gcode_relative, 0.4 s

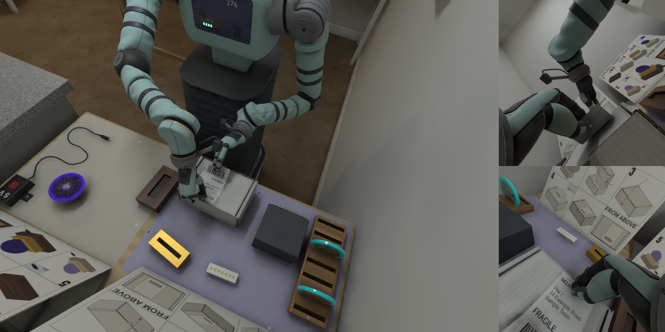R 534 145 87, -26 29 -92, 96 6 -26, 0, tips 12 35 104, 18 42 105, 3 38 103. L 449 147 105, 80 -6 -60, -60 3 -80, 0, tips 13 -35 104, 15 -46 105, 4 -47 105. Base. Camera 792 312 704, -54 -11 -84, -36 93 10

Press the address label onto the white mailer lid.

T1 G91 G1 X-0.1 Y0.4 Z-0.3
T1 M100 (index) 0.0 0.9 0.2
T2 G91 G1 X-4.1 Y-0.6 Z-2.1 A1.0 B10.0 C-0.3 S15.9
T2 M100 (thumb) 0.7 10.0 1.0
T2 M100 (index) 1.5 -4.4 -0.1
T2 M100 (middle) 0.0 -3.5 -0.1
